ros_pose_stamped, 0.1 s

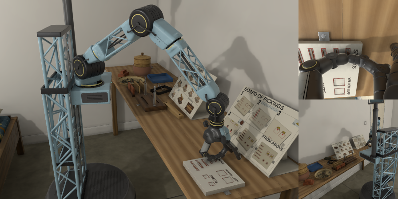R 658 -473 806, 7 3 -100, 98 20 8, 0, tips 0 -11 158, 30 105 171, 0 8 161, -30 105 171. Base. Camera 249 -1472 1520, 9 92 -38, 100 -10 1
pose: {position: {x: 0.6582, y: -0.4726, z: 0.8063}, orientation: {x: 0.633, y: 0.773, z: 0.034, w: 0.019}}
gripper: {position: 0.0000}
thumb: {thumb_x: 0.0000, thumb_y: -0.0114, thumb_z: 0.1577}
index: {index_x: 0.0303, index_y: 0.1047, index_z: 0.1711}
middle: {middle_x: 0.0000, middle_y: 0.0078, middle_z: 0.1608}
ring: {ring_x: -0.0303, ring_y: 0.1048, ring_z: 0.1711}
base: {forward: 0.0000, left: 0.0000, turn_left: 0.000}

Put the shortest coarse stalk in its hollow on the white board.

pose: {position: {x: 0.6577, y: -0.4715, z: 0.8061}, orientation: {x: 0.630, y: 0.775, z: 0.034, w: 0.019}}
gripper: {position: 0.0002}
thumb: {thumb_x: 0.0000, thumb_y: -0.0093, thumb_z: 0.1567}
index: {index_x: 0.0303, index_y: 0.1048, index_z: 0.1710}
middle: {middle_x: 0.0000, middle_y: 0.0025, middle_z: 0.1579}
ring: {ring_x: -0.0303, ring_y: 0.1039, ring_z: 0.1711}
